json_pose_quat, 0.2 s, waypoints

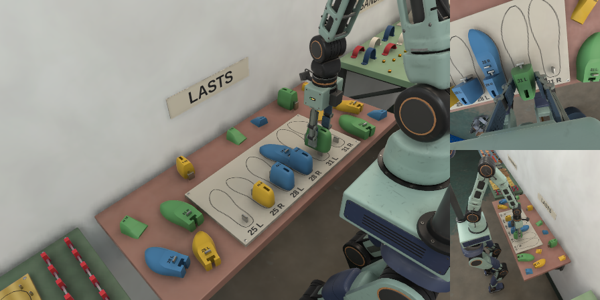R 323 -92 83, -1 0 -100, -1 -100 0, 49. Base. Camera -107 616 724, 60 -48 -64, -68 -73 -10
{"arm": {"position": [0.323, -0.092, 0.083], "rotation": [0.002, 1.000, -0.003, -0.003], "gripper": 0.049}, "base": [0.000, 0.000, 0.000]}

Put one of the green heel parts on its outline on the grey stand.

{"arm": {"position": [0.324, -0.092, 0.079], "rotation": [0.000, 1.000, -0.003, 0.001], "gripper": 0.034}}
